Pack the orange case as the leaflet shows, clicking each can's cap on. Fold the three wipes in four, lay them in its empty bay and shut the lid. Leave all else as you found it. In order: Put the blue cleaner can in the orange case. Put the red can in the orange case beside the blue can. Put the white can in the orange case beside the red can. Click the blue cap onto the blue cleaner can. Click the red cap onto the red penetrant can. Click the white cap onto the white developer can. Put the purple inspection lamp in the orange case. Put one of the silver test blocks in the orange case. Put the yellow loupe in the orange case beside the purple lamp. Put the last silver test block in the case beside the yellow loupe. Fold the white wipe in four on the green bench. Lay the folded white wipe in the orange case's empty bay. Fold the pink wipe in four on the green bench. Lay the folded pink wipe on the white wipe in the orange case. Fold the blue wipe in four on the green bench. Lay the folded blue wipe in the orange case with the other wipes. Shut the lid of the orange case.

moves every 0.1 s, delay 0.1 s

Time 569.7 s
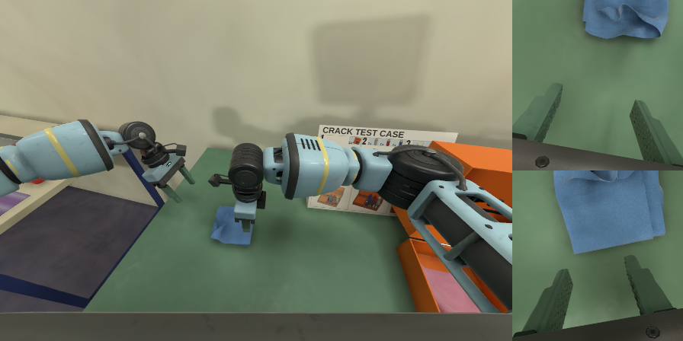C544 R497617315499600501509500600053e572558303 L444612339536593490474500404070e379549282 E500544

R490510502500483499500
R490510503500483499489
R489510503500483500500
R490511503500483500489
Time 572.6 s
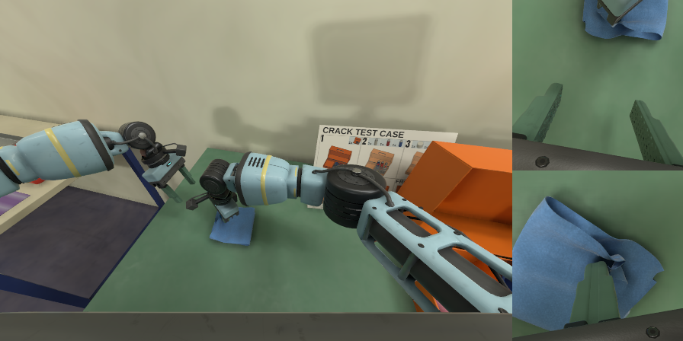C544 R477638329500600499440501580000e545568300 L444612339536593490474500404070e380549282 E500544

R494500508501499500500
R494500508
R493500508
R494500508
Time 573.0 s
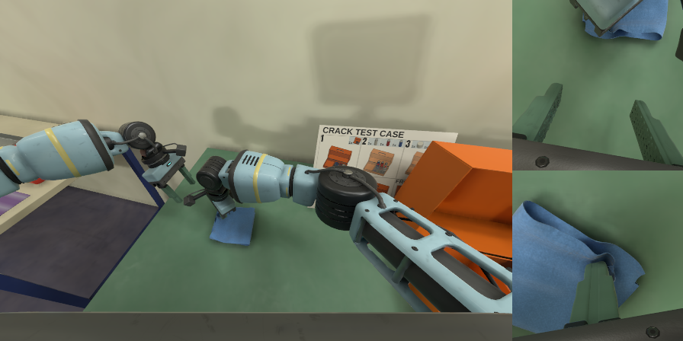C544 R474638333500600500439500580000e540568299 L444612339536593490474500404070e379549282 E500544

R494500506
R496500504
R498500502
hold
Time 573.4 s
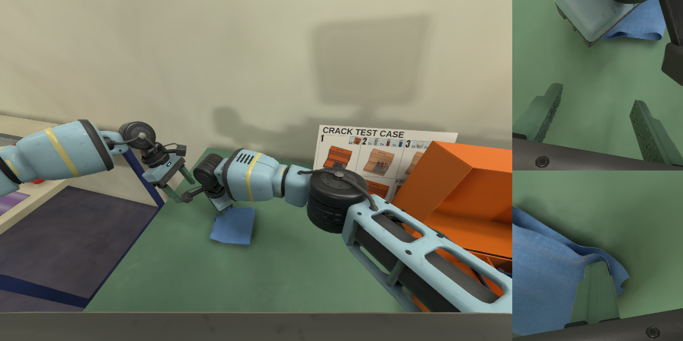C544 R473638335500600500439500580000e537567298 L444612339536593490474500404070e380549282 E500544

hold
R499500502
R498501503
R497502504
R496502505500500501500
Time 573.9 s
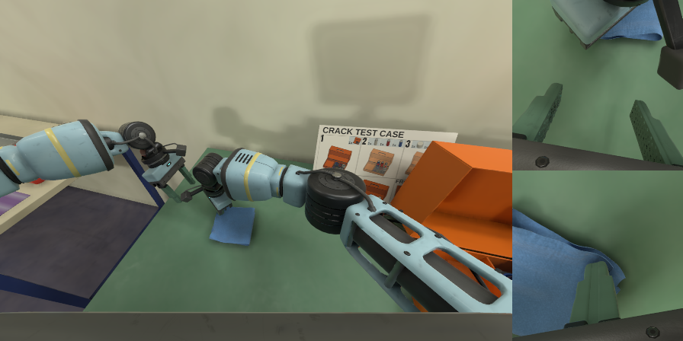C544 R472638336500600500440500580000e535568297 L444612339536593490474500404070e380549282 E500544

R496501505
R496501505500501500500
R496501505
R497501503
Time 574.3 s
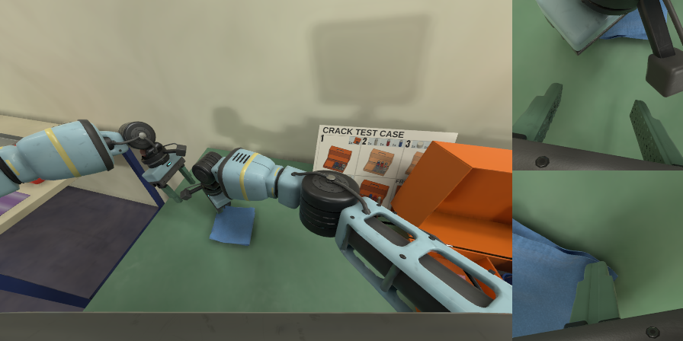C544 R470639338500600500440500580000e531568295 L444612339536593490474500404070e379549282 E500544

R498500502
hold
hold
hold
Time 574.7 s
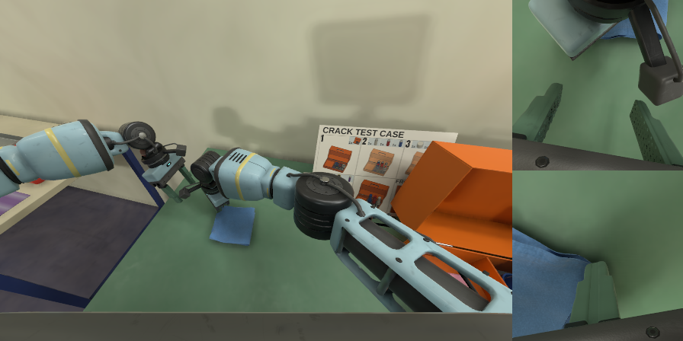C544 R469639339500600500440500580000e530568295 L444612339536593490474500404070e379549282 E500544

R501494500
R502487499
R503481497
R504479494500502500510
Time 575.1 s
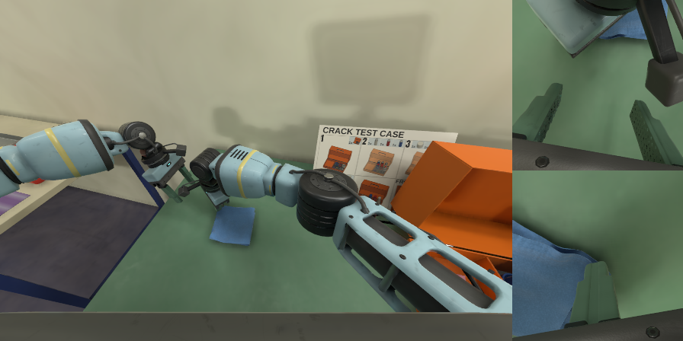C544 R470634338500600501440499580000e533566297 L444612339536593490474500404070e380549282 E500544

R507482490500508500500e518489509
R509487487499513500519e521492509
R511491484499516500500e521496508
R511492483499517500509e521498506
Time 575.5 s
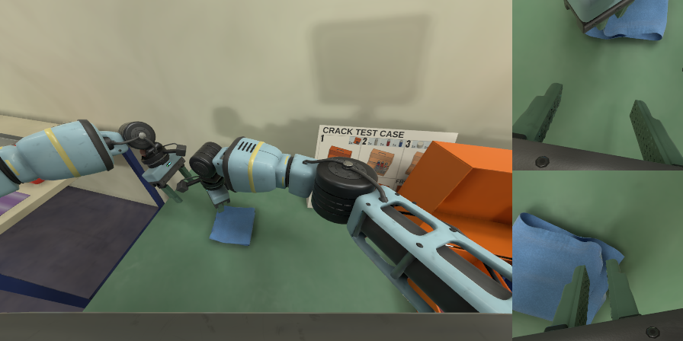C544 R473628334499600500452499588019e539562299 L444612338536593490474500404070e379549282 E500544

R511491484500517500500e519497505
R511493483499516500509e518498504
R511493483499516500500e517498503
R511494483499517500508e516498503
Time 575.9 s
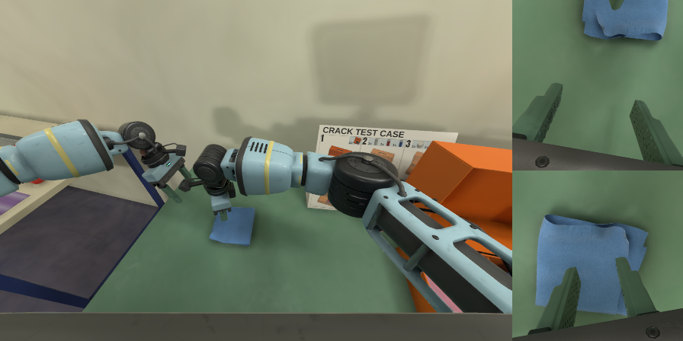C544 R477625326500600501475499597037e548561302 L444612339536593490474500404070e379549282 E500544

R509499482500517500500
R507506481500516500507
R506511481501516501500
R505516481501516501504
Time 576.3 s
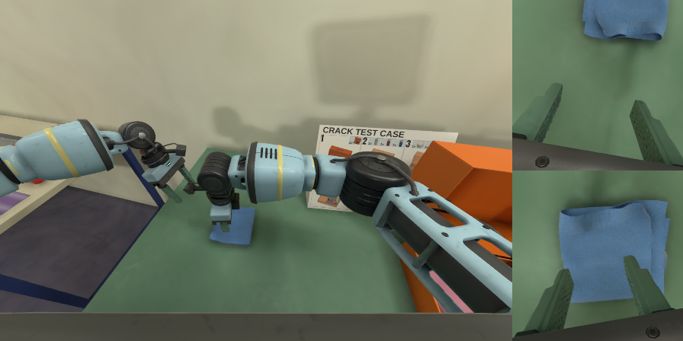C544 R481626317500600502503498600052e556563303 L444612339536593490474500404070e379549282 E500544

R504514485501513500500
R503510489501509500500
R501506494500505500500
R500502498
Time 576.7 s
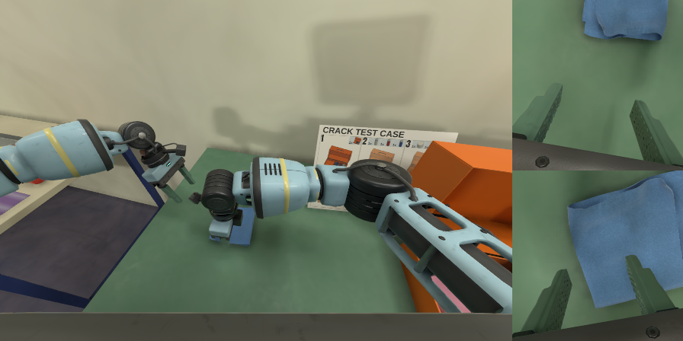C544 R482631312500600504518496598056e557566302 L444612338536593490474500404070e379549282 E500544

hold
hold
R499509500500499500495
R498519499500499500490
R498524498
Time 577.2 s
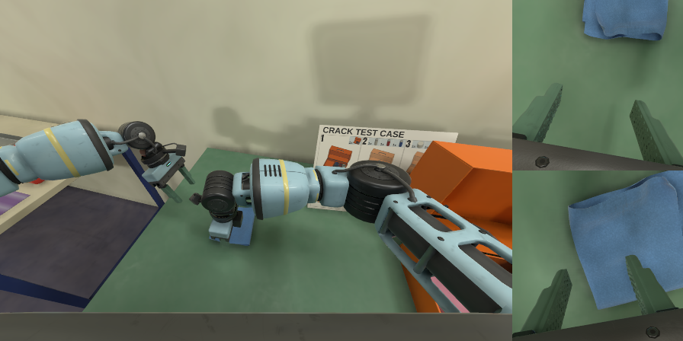C544 R482634312500600503517497598046e556568301 L444612339536593490474500404070e379549282 E500544

R498521498499499500500
R499513499
hold
hold
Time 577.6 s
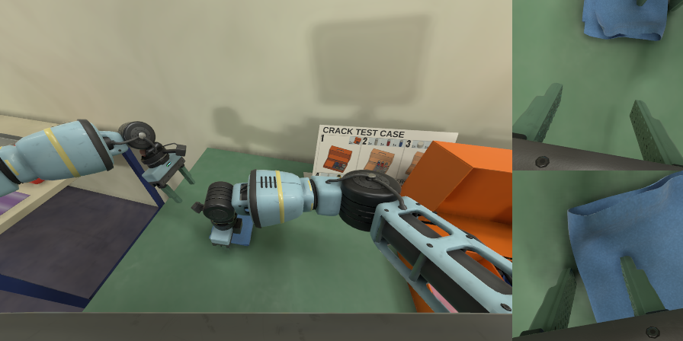C544 R482640312500600503516497599046e555571301 L444612339536593490474500404070e379549282 E500544

hold
R500503500
R500504500
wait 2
R500504501500500500494
R500504502500500500487
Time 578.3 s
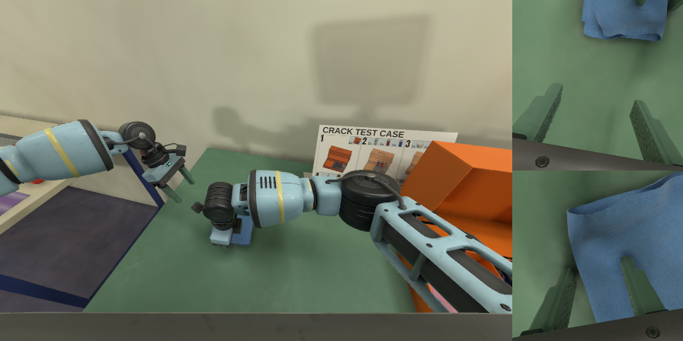C544 R482640312500600503516497599046e555571301 L444612339536593490474500404070e379549282 E500544

R501504504
R501503503499500501494
R501503504
R501504504499500500493
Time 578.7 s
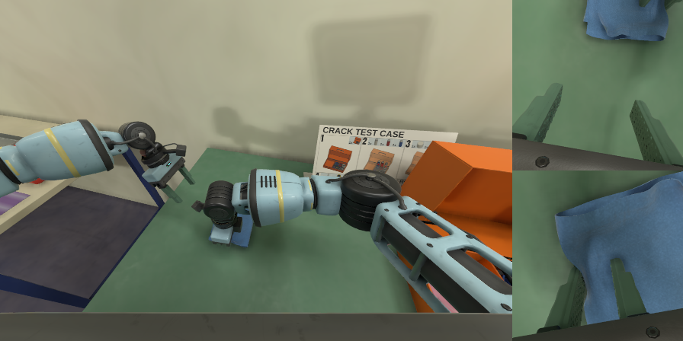C544 R482640313500600503516497599027e556571301 L444612339536593490474500404070e379549282 E500544

R501503504
R501503503499500500493
R501503504
R501503504500500500494
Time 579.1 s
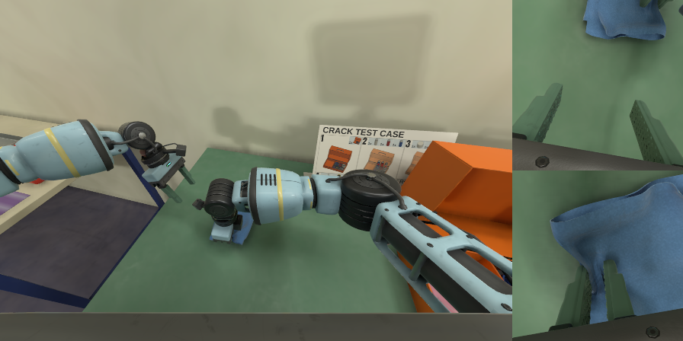C544 R482640315500600503516497599014e555571301 L444612339536593490474500404070e379549282 E500544

R501503505
R501503504500500500495
R501503504
R502503504
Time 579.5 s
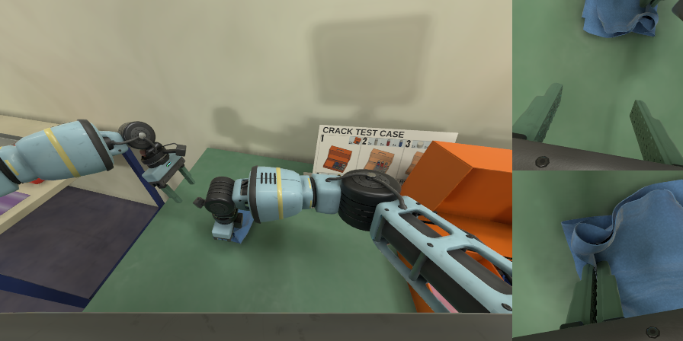C544 R482640316500600503516497599002e555571301 L444612339536593490474500404070e379549282 E500544

hold
R501503502
hold
hold
R501497503e501494501
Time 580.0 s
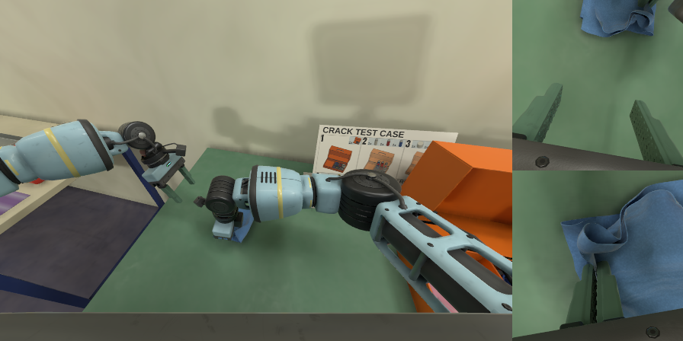C544 R482640317500600503516497599002e555571301 L444612339536593490474500404070e379549282 E500544

R502490504
R502485505
R502484503
R501483503
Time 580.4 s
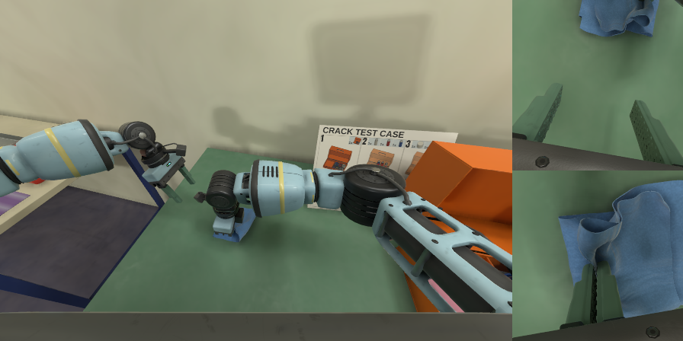C544 R483635318500600503516497599002e556568302 L444612339536593490474500404070e379549282 E500544

R501485503
R501491502
R500497501
hold
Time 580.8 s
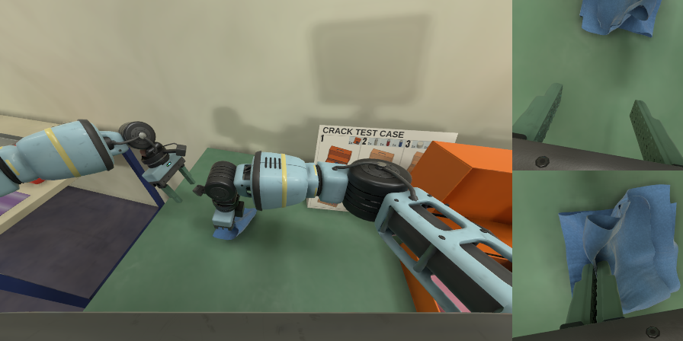C544 R483631319500600503516497599002e557565302 L444612339536593490474500404070e379549282 E500544

hold
R499505498
R499510496499500500500
R499513495
R498513495498500500500
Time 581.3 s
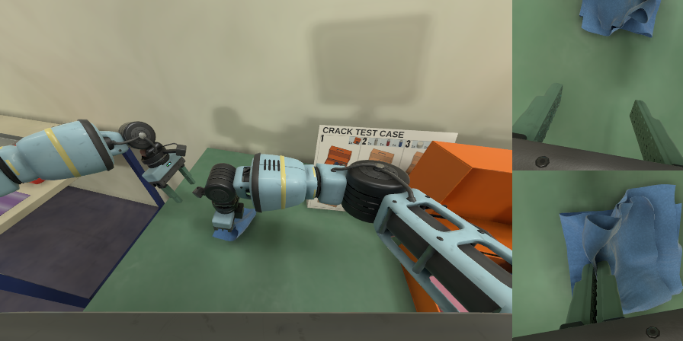C544 R483633318500600502516498599002e556567302 L444612339536593490474500404070e379549282 E500544

R498512494
R498511495499500501500
R499507497
hold
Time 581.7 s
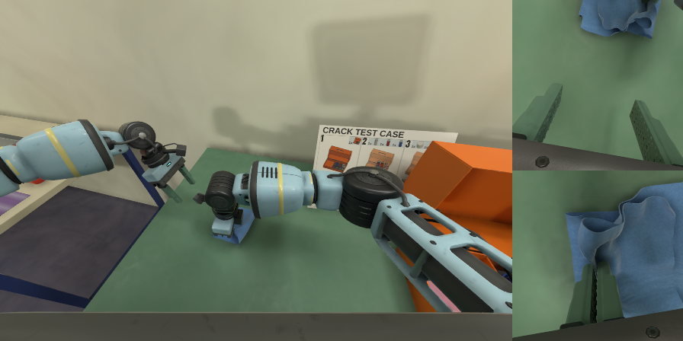C544 R482638316499600500516500599002e556570301 L444612339536593490474500404070e380549282 E500544

hold
R500501497500500500511
R499501494500500500525
R499501493
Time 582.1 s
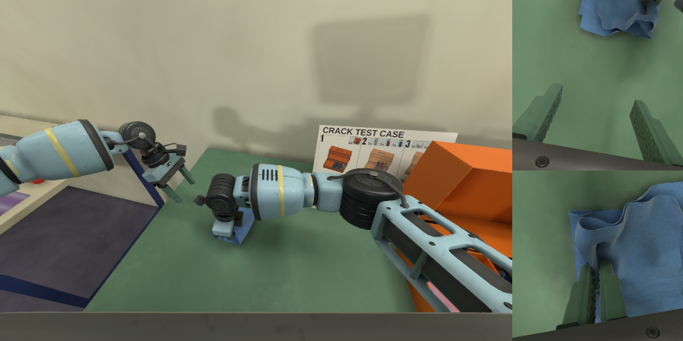C544 R482639315499600500516500599014e556571301 L444612339536593490474500404070e380549282 E500544

R499500493500500500520
R499501493
R499501492500500500513
R499501492
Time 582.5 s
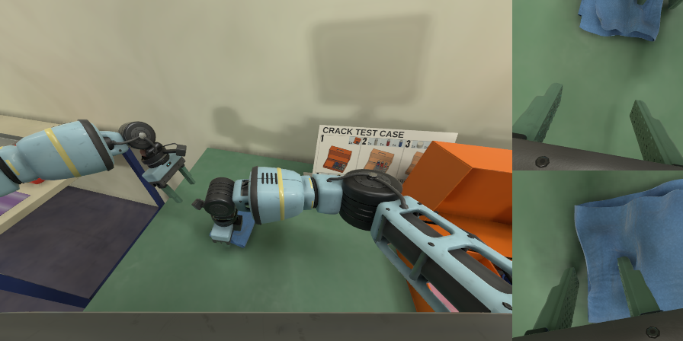C544 R481639312499600500516500599054e556571301 L444612339536593490474500404070e379549282 E500544

R499500494
R500500496
Re499497501
hold
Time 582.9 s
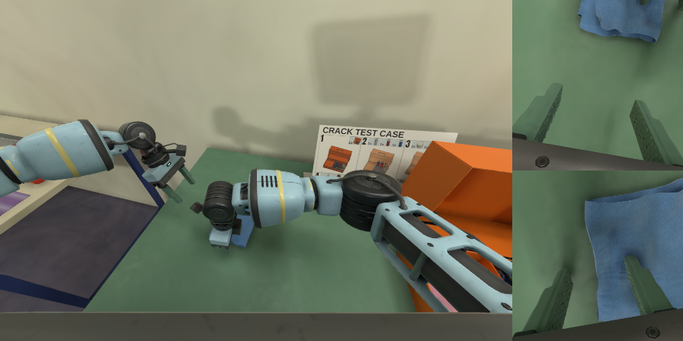C544 R481639310499600501516500599054e556572300 L444612339536593490474500404070e380549282 E500544

hold
hold
R500497504499503500495
R500494508499506499490
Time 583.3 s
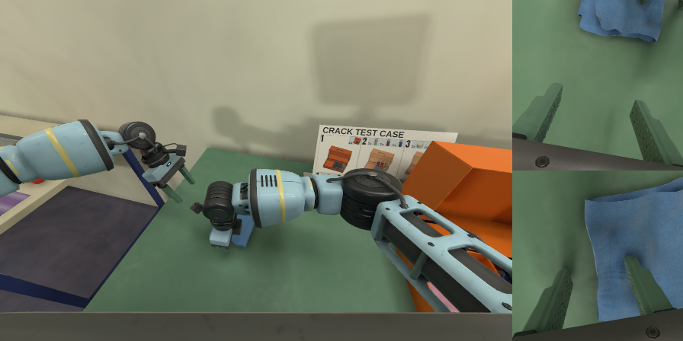C544 R481639310499600500518500598049e556571301 L444612339536593490474500404070e379549282 E500544

R501492510500508499500
R501493509500507500500
R501496506500504500500
hold
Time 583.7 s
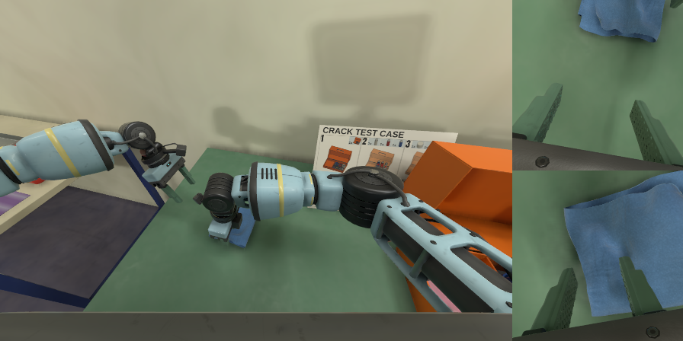C544 R482636314500600500526500596044e555569301 L444612339536593490474500404070e380549282 E500544

hold
R501504504
R502507507
R502506505
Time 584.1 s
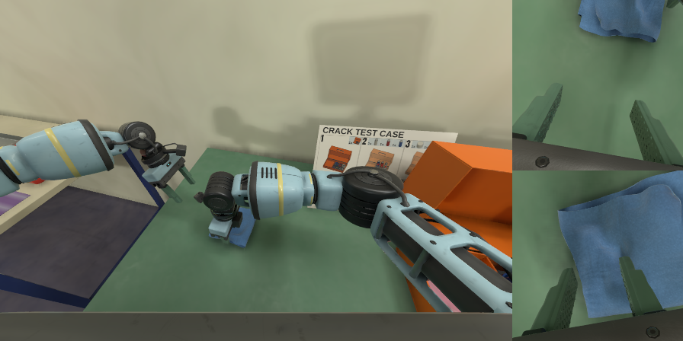C544 R482637315500600500527500596044e555570301 L444612339536593490474500404070e380549282 E500544

hold
R500501501500501500497
R500500500500501500496
R500500500500500500508
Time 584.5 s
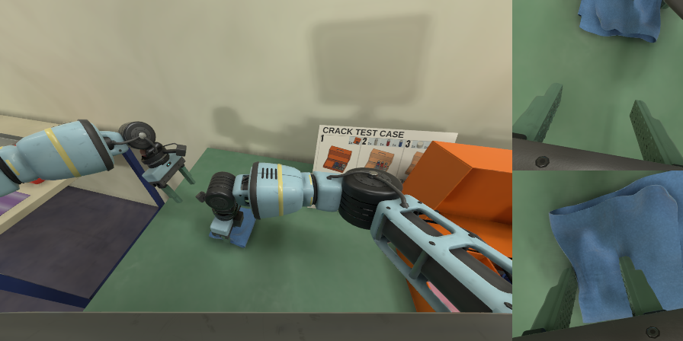C544 R482638316500600500528500596040e555570301 L444612339536593490474500404070e380549282 E500544

hold
hold
hold
R500503500
R499506500
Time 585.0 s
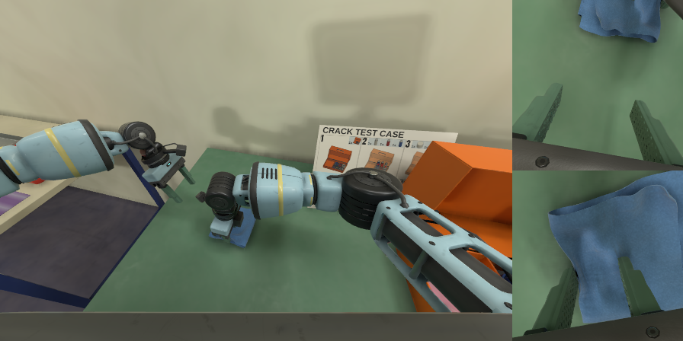C544 R482638316500600500527500596042e555571301 L444612339536593490474500404070e380549282 E500544

R499508500
R500507500
hold
hold
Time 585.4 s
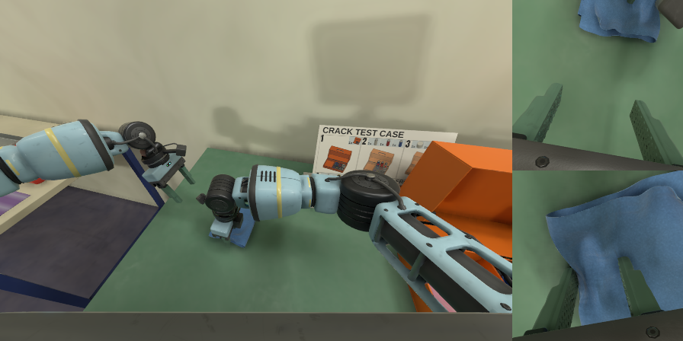C544 R482640316500600500527500596042e555572301 L444612339536593490474500404070e379549282 E500544

hold
hold
R501504501499500500496
R501504502499500500490
R501503503
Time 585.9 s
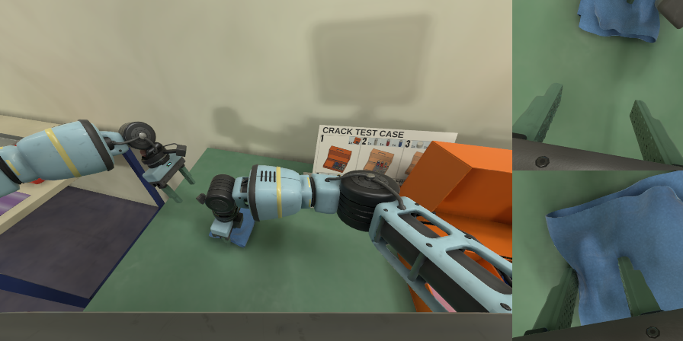C544 R482640317500600500527499596032e555572301 L444612339536593490474500404070e379549282 E500544

R501503502
hold
hold
hold
R501504501501500500500
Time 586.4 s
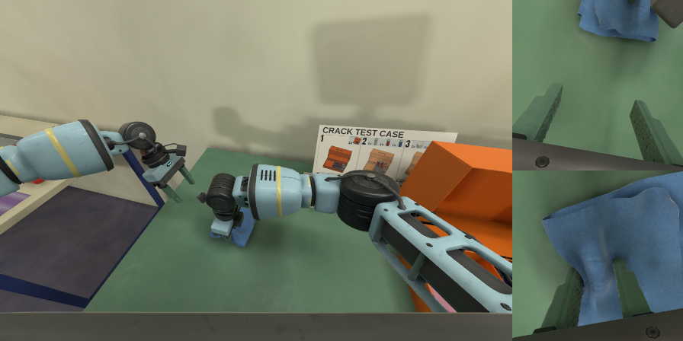C544 R482640317500600500527500596032e555572301 L444612339536593490474500404070e379549282 E500544

R501504501503500500500
hold
hold
R501504501500500499497
